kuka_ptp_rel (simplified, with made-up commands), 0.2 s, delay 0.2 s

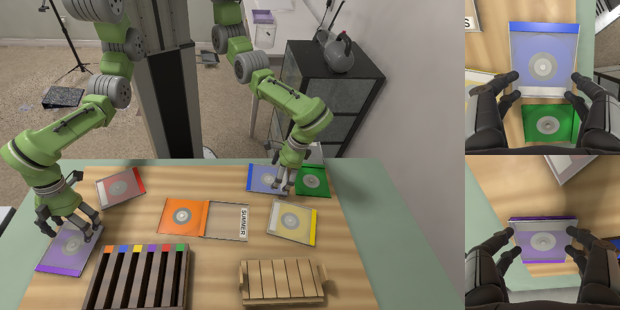R joints 39 -26 78 56 39 -116 -51, 418 -472 41, 16 -13 -98, 63 78 0, 84, tips 18 -54 147, 18 46 147, -18 48 147, -18 -46 147. L joints -6 9 60 32 56 -133 17, 559 117 41, -9 -11 -99, -77 64 0, 84, tips 18 54 147, 18 -46 147, -18 -46 147, -18 48 147. Torso joints 655. Base. Camera 864 -283 662, -55 38 -75, 53 85 4

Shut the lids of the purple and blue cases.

R: PTP_REL {A1 -0.09, A2 0.51, A3 -1.27, A4 -0.24, A5 -0.80, A6 1.39, A7 -0.67}
R: GRIP(84.1)
L: PTP_REL {A1 -0.05, A2 0.52, A3 -1.64, A4 0.19, A5 -1.02, A6 1.49, A7 -1.04}
L: GRIP(84.3)
